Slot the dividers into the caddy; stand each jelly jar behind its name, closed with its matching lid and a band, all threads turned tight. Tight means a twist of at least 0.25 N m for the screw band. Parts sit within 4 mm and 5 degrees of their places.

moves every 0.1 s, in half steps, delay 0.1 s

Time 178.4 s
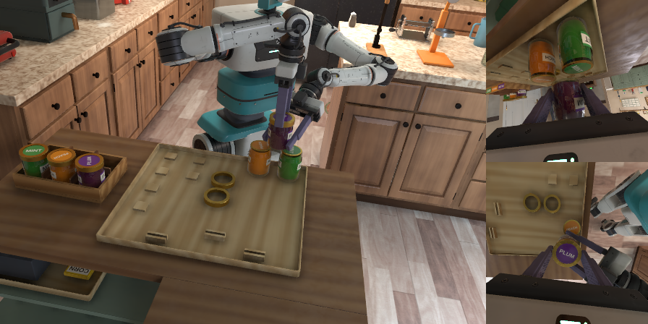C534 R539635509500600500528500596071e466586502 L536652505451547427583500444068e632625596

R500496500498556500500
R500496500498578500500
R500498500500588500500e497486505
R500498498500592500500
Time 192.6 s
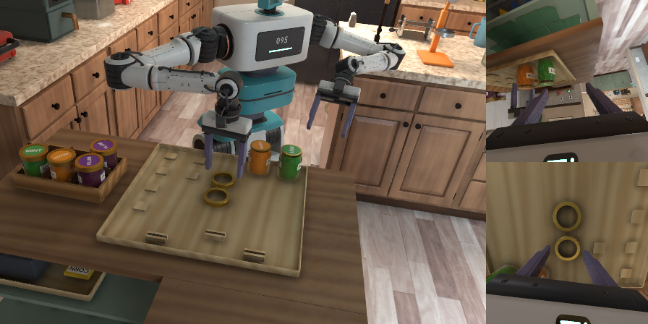C534 R501675498500600500405500532085e428611516 L575650525469547417594500465095e650623633

R498536498
R498536500
R500526500500500500478
R500514500
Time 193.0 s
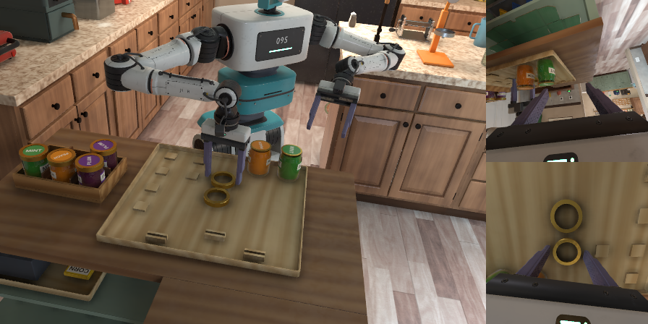C534 R500682498500600501405500532085e428612516 L575650525469547417594500465095e650623633

hold
hold
R500500500
hold
hold
R500500500500500500490
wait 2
R500480500
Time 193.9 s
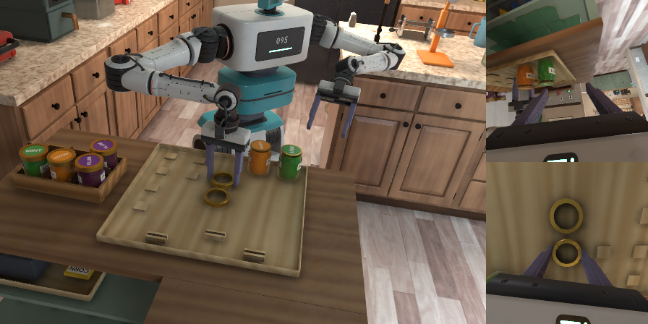C534 R501683498500600500405500532071e428612516 L575650525469547417594500465095e650623633

R500454500
R502420500498498500500
R505398503500490500500
R516410511500470502500
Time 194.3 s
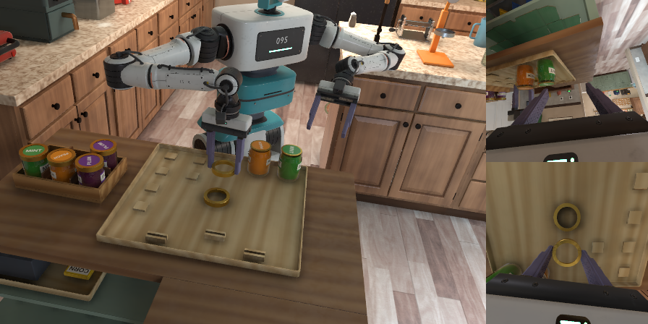C534 R501666498501600499404501529071e428610515 L575650525469547417594500465095e650623633

R528436519500448502500
R539464526502432502500
R546486530502420500500
R548496532500416500500e542496472
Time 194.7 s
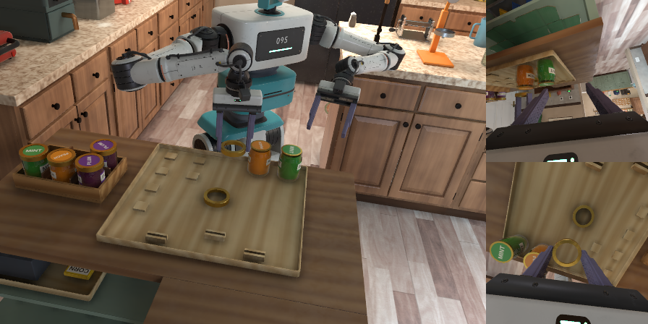C534 R509657503500600500402500479071e437610509 L575650525469547417594500465095e650623633

R546498532500416500500e544498476 Le502492500
R546496532500416500500e544504476
R546498532502416500500
R546498530502420498500
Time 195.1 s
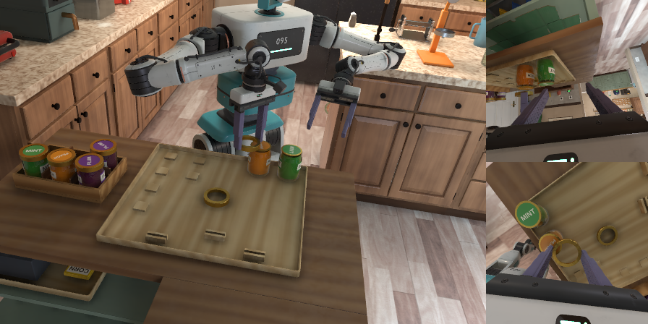C534 R520656511499600500436500423071e448610503 L575650525469547417594500465095e650623633

R541498527502428498500
R530498521500446500500
R519498513500466500500
R509500504500484498500
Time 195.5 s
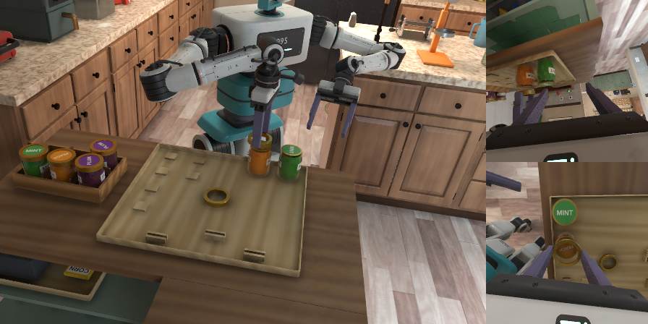C534 R527656515500600500473500404071e457611501 L575650525469547417594500465095e650623633

R502500502
hold
hold
R502514500
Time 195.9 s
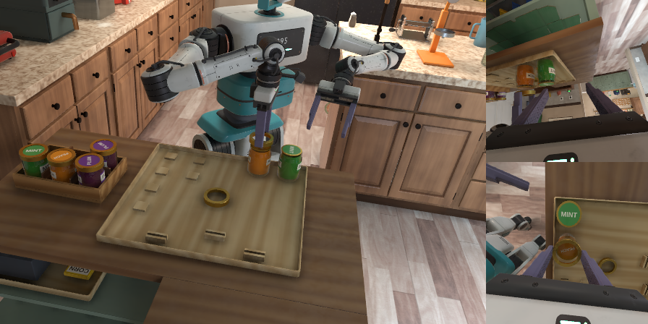C534 R527656515501600500475500403071e456611501 L575650525469547417594500465095e650623633

R502526498
R500526500
R500518500500502500500
R500510500500518500500
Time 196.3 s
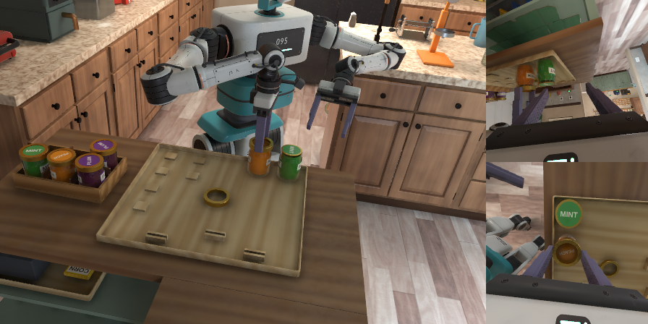C534 R527661515500600500475500403071e456613501 L575650525469547417594500465095e650623633

R500502500500540500500
R500502500500568500500
R500502500500592500500e498492500
R500502500500604500500
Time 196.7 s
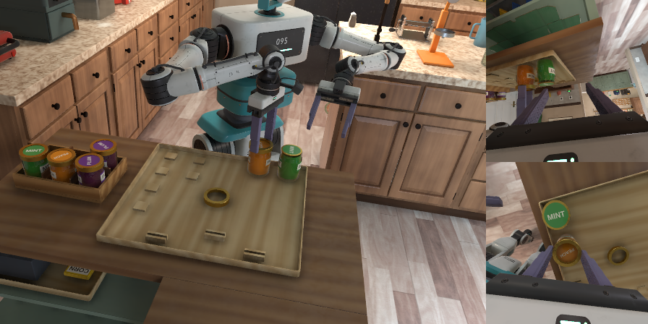C534 R527661515500600500431500427071e456612501 L575650525469547417594500465095e650622633

R500502500500608500500
R500502500500608500500
R502502500500608500500
R502502500500608500500
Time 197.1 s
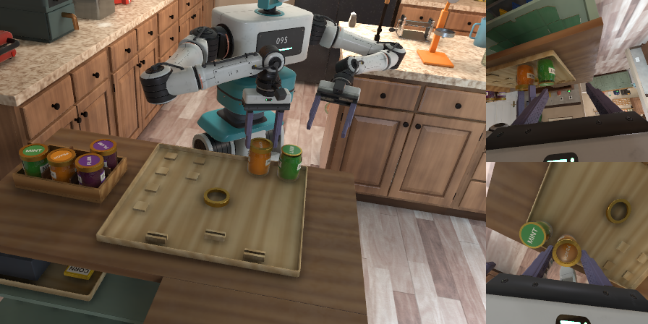C534 R527661515500600500400500502071e456612501 L575650525469547417594500465095e650622633

R502502500500608500500e500494500
R500502500500608500500
R500502500500608500500
R500502500500608500500
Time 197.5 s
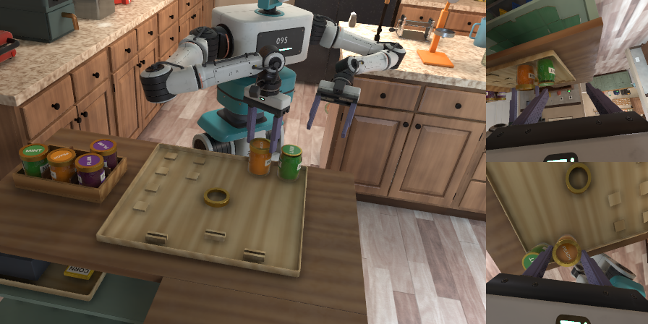C534 R527661515500600500434500575071e455611501 L575650525469547417594500465095e650622633

R500502500500608500500
R500502500500608500500e498490500
R500502500500606500500
R500502498500606500500
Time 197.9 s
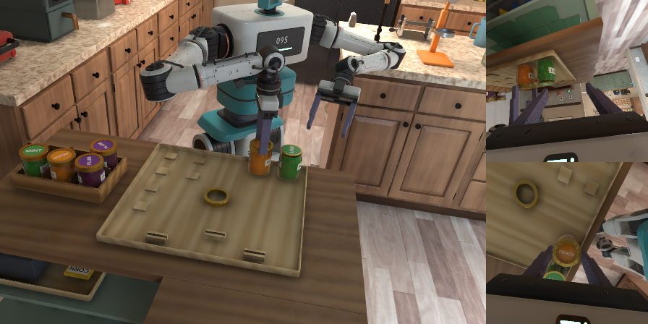C534 R527662515500600500511500599071e455610501 L575650525469547417594500465095e650622633

R500502498500608500500
R500502498500610500500
R500502500500608500500
R500502500500608500500
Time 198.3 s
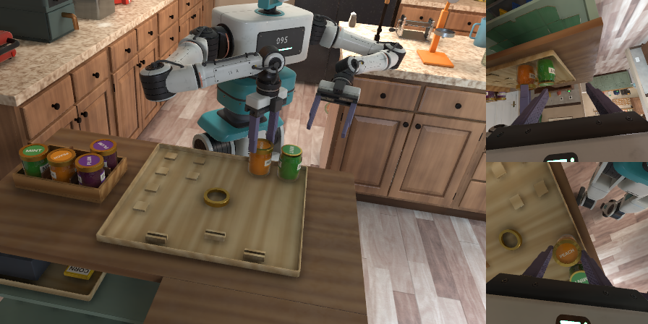C534 R527662515500600500581500558071e455610501 L575650525469547417594500465095e650622633

R500502500500608500500e500492500
R500502500500608500500
R498502500500606500500
R498502500500602500500
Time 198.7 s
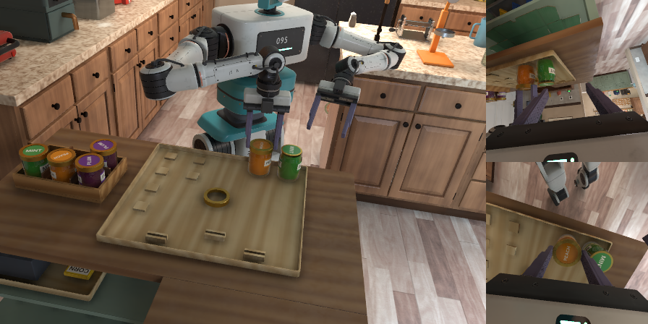C534 R527662515500600500598500479071e455609501 L575650525469547417594500465095e650622633

R500502500500596500500
R500502500500572500500
R500500500500544500500
R500500500500522500500
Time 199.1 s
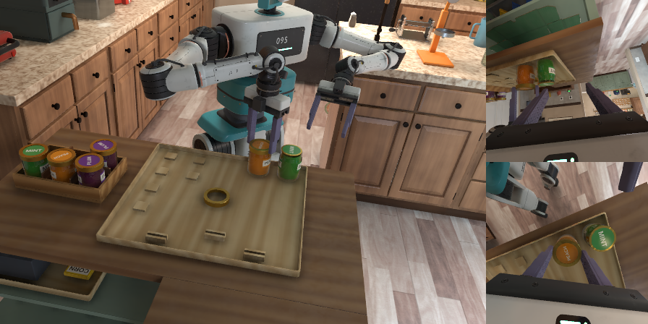C534 R527662515500600500572500431071e455610501 L575650525469547417594500465095e650622633

hold
hold
R500480500
R500454500e504474499 Le500500500
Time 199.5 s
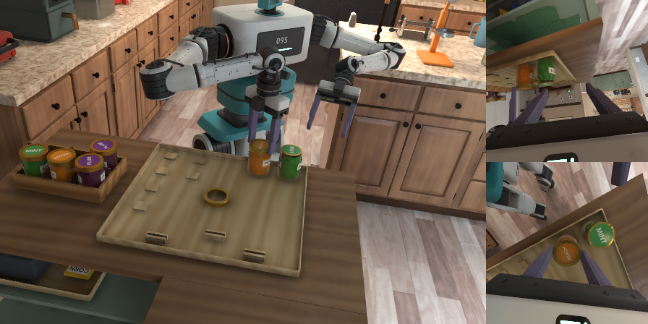C534 R527661515500600500570500429071e455609501 L575650525469547417594500465095e650622633

R502418500e506446499
R502392500500494500500e505420503
R504396499500478500500e501418508
R506420497500460498500e504434511
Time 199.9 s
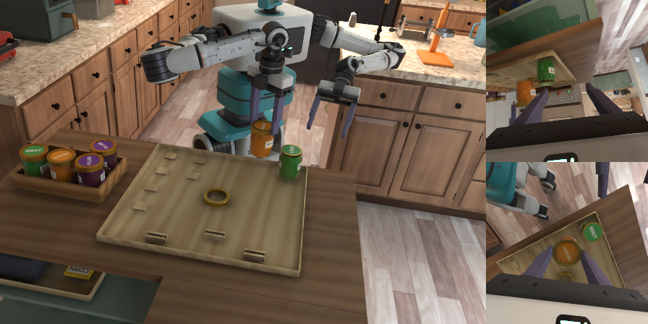C534 R528641515500600501575501434071e457594502 L575650525469547417594500465095e650622633

R509454494498440498500e507462507
R511480494498424500500e514486500
R511494494500418500500e513502496
R513498494500418500500e510496498
